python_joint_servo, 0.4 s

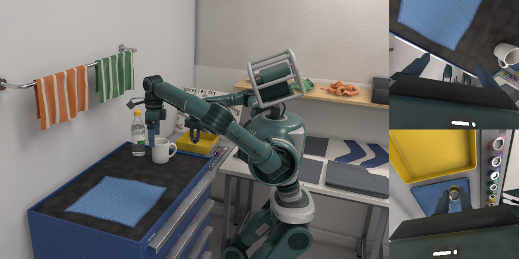R joints 110 87 -116 98 -89 84 117, 381 -503 100, 0 1 -100, -96 30 1, 24. L joints 136 24 -117 72 -50 98 -139, 493 156 384, 0 0 -100, 0 -100 0, 110. Torso joints 362. Base. Camera 254 1513 973, 6 -93 -37, -100 -7 2
right.servo_j([1.918, 1.521, -2.024, 1.704, -1.560, 1.464, 2.049])
right.gripper.move(0.024)
left.servo_j([2.366, 0.417, -2.048, 1.260, -0.866, 1.709, -2.426])
left.gripper.move(0.110)
torso.move(0.362)
base.move(0.000, 0.000, 0.000)

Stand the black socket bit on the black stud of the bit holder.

right.servo_j([2.010, 1.780, -2.018, 1.815, -1.653, 1.583, 1.925])
right.gripper.move(0.000)
left.servo_j([2.369, 0.415, -2.047, 1.254, -0.865, 1.714, -2.428])
torso.move(0.360)
